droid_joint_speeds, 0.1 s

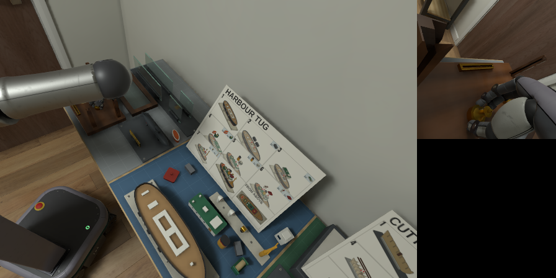R joints 106 53 40 106 136 30 105, 417 -123 839, 0 -1 -100, 5 100 -1, 18, tips 13 22 105, 20 54 106, 5 53 105, -9 37 47. Torso joints 795. Base. Camera -81 -680 1565, 60 9 -80, 34 -93 15

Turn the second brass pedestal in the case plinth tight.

[0.84, -1.57, -1.56, 0.73, 0.97, -2.42, 1.66, 0.96, 0.000, 0.000, 0.000, 0.000, 0.000, 0.000, 0.000, 0.000, 0.000, 0.000, 0.000, 0.000, -0.001, 0.000, 0.000, 0.00]
